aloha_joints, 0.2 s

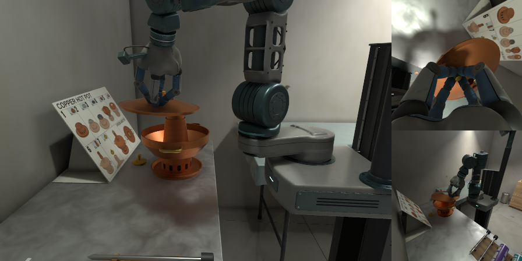R joints -20 -22 -8 112 73 64 61, 494 63 1108, 21 -37 -90, -2 -93 38, 8, tips 0 -12 155, 13 0 156, 0 15 158, -13 0 157. Torso joints 590. Base. Camera 328 739 1223, 8 -96 -28, -100 -9 0
[-0.352, -0.379, -0.142, 1.960, 1.266, 1.112, 1.068, 0.05, 0.000, -0.012, 0.155, 0.013, 0.000, 0.156, 0.000, 0.015, 0.158, -0.013, 0.000, 0.157, 0.590, 0.000, 0.000, 0.000]

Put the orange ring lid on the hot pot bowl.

[-0.285, -0.373, -0.245, 2.108, 1.217, 1.065, 1.062, 0.00, 0.000, 0.009, 0.141, -0.027, 0.003, 0.123, 0.000, -0.029, 0.120, 0.027, 0.003, 0.124, 0.590, 0.000, 0.000, 0.000]
